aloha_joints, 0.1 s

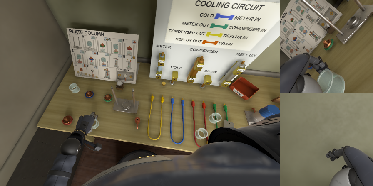R joints 11 55 82 139 78 -90 94, 296 -441 730, 87 49 0, 48 -85 21, 96, tips 15 -12 123, 23 106 124, 6 106 125, -10 40 66, -21 39 60. L joints -22 20 -16 108 6 -29 -7, 400 183 33, 31 7 -95, -85 47 -24, 49, tips 15 -14 124, 24 -78 125, 6 -78 125, -10 -40 61, -20 -39 55. Torso joints 858. Base. Head -15 60. Camera 115 -18 753, 49 -13 -86, -27 -96 0
[-0.380, 0.355, -0.274, 1.888, 0.102, -0.512, -0.119, 0.51, 0.015, -0.014, 0.124, 0.024, -0.078, 0.125, 0.006, -0.078, 0.125, -0.010, -0.040, 0.061, -0.020, -0.039, 0.055, 0.184, 0.966, 1.435, 2.425, 1.361, -1.572, 1.640, 1.00, 0.015, -0.012, 0.123, 0.023, 0.106, 0.124, 0.006, 0.106, 0.125, -0.010, 0.040, 0.066, -0.021, 0.039, 0.060, 0.858, 0.000, 0.000, 0.000, -0.268, 1.040]

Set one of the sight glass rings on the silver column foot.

[-0.385, 0.363, -0.268, 1.926, 0.105, -0.542, -0.115, 0.36, 0.016, -0.032, 0.121, 0.023, -0.069, 0.124, 0.006, -0.068, 0.123, -0.010, -0.040, 0.059, -0.020, -0.039, 0.054, 0.184, 0.966, 1.435, 2.425, 1.362, -1.572, 1.640, 1.00, 0.015, -0.012, 0.123, 0.023, 0.106, 0.124, 0.006, 0.106, 0.125, -0.010, 0.040, 0.066, -0.021, 0.038, 0.060, 0.858, 0.000, 0.000, 0.000, -0.270, 1.038]
